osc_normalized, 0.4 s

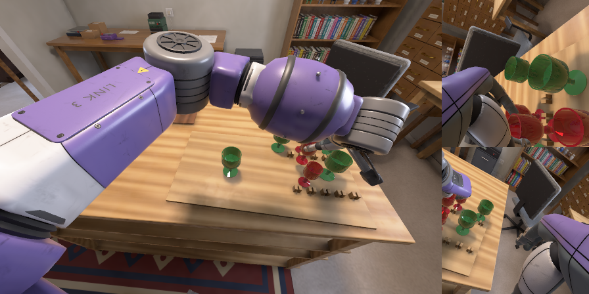R 345 -340 290, 0 0 -100, 100 0 0, 96, tips 15 -12 123, 21 106 124, 4 106 125, -13 107 122. L 551 -117 125, 32 38 -87, -77 63 0, 21, tips 15 -21 124, 15 -71 125, 6 -43 68, -10 -40 61. Base. Head 20 48. Camera 171 27 458, 63 23 -74, 34 -94 0

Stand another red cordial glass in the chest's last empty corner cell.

[0.000, 0.000, 0.000, 0.000, 0.000, 0.000, -1.00, 0.000, 0.000, 0.000, 0.000, 0.000, 0.000, 0.000, 0.000, 0.000, 0.000, 0.000, 0.000, -0.027, 0.163, 0.493, 0.010, 0.003, 0.068, 0.87, 0.003, -0.017, -0.006, -0.001, 0.013, -0.006, 0.000, 0.000, -0.018, 0.000, -0.006, -0.018, 0.000, 0.000, 0.000, 0.000, 0.000]
